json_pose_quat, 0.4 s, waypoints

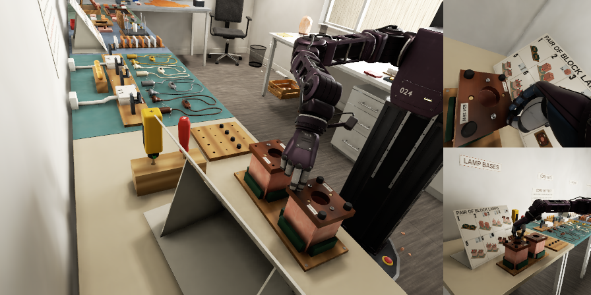R 631 8 140, 0 0 -100, 86 50 0, 9, tips 14 27 105, 20 49 106, 6 49 105, -8 36 47, -18 35 43. Base. Camera 1048 235 519, -53 -63 -57, -81 58 10
{"arm": {"position": [0.631, 0.008, 0.140], "rotation": [0.002, -0.499, -0.867, 0.000], "gripper": 0.009, "thumb": [0.014, 0.027, 0.105], "index": [0.020, 0.049, 0.106], "middle": [0.006, 0.049, 0.105], "ring": [-0.008, 0.036, 0.047], "little": [-0.018, 0.035, 0.043]}, "base": [0.000, 0.000, 0.000]}

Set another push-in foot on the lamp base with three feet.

{"arm": {"position": [0.630, 0.008, 0.140], "rotation": [0.001, -0.505, -0.863, -0.002], "gripper": 0.012, "thumb": [0.013, 0.025, 0.105], "index": [0.020, 0.051, 0.106], "middle": [0.006, 0.052, 0.105], "ring": [-0.009, 0.035, 0.047], "little": [-0.018, 0.034, 0.044]}, "base": [0.000, 0.000, -0.001]}
